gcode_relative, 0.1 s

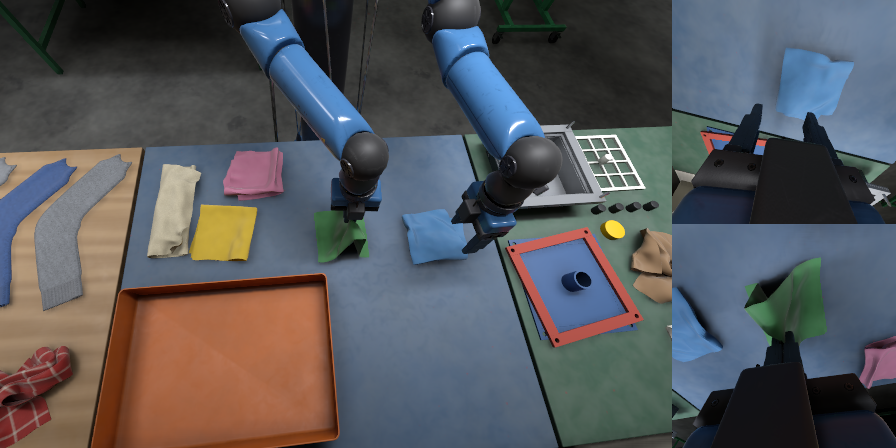R 457 76 86, 0 0 -100, 1 -100 0, 6. L 512 312 132, 11 1 -99, -99 -13 -11, 60. Base. Camera 738 10 704, -39 5 -92, 0 100 6

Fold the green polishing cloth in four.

T1 G91 G1 X0.0 Y0.0 Z0.0 A0.0 B0.0 C0.0 S0.0
